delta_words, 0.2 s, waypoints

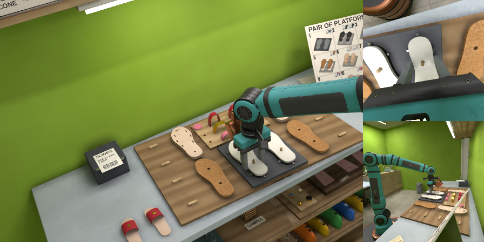R 118 879 951, 0 100 0, -88 0 -48, 51. Camera 1746, -8 58 81, 99 13 0

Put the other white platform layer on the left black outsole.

R right 0 tipaway 0 open 8
